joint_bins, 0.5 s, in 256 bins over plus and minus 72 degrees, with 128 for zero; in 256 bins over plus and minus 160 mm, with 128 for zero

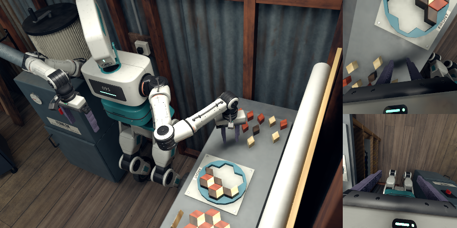R joints 134 3 -95 77 -47 98 -106, 370 42 1174, 0 0 -100, 0 -100 0, 128. L joints 92 32 83 118 -94 -95 63, 56 588 943, 0 0 -100, 54 -84 0, 46. Torso joints 341. Base. Camera 877 923 2073, -55 -43 -71, -47 87 -16

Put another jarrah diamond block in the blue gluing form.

128 128 128 128 128 128 128 255 132 164 127 114 129 130 110 91 128 128 128 128
